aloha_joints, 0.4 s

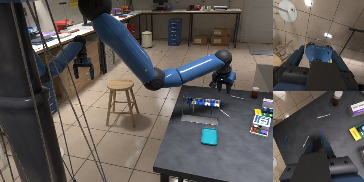R joints 63 29 78 20 -84 -35, 421 -720 95, 47 -18 -87, -43 -90 -4, 34. L joints -15 19 96 0 -115 15, 523 96 82, 0 0 -100, 0 -100 0, 94. Torso joints 671. Base. Camera -682 -539 581, 88 22 -42, 23 -97 -4
[-0.264, 0.338, 1.669, 0.000, -2.006, 0.264, 1.00, 1.099, 0.497, 1.361, 0.342, -1.458, -0.617, 0.36, 0.671, 0.000, 0.000, 0.000]

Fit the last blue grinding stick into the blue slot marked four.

[-0.264, 0.337, 1.670, 0.000, -2.007, 0.264, 1.00, 1.050, 0.562, 1.108, 0.286, -1.234, -0.597, 0.36, 0.671, 0.000, 0.000, 0.000]
